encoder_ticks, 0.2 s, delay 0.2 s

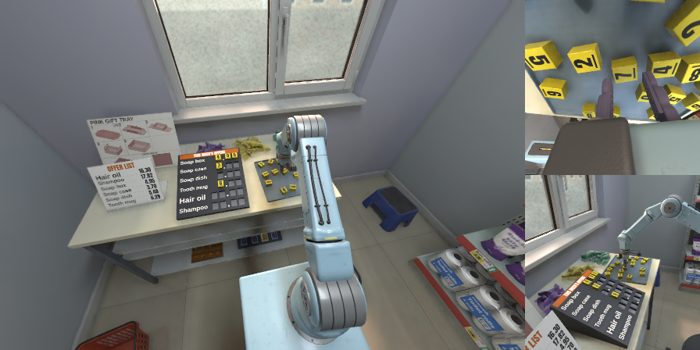R joints 7 57 -1 78 -12 52 -48, 670 -83 50, 0 0 -100, 43 -90 0, 38. Torso joints 524. Camera 18 168 732, 67 -14 -73, -21 -98 0
2127,2695,2032,2941,1912,2640,1499,38,524

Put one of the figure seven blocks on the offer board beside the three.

2126,2708,2033,2939,1916,2626,1505,38,524
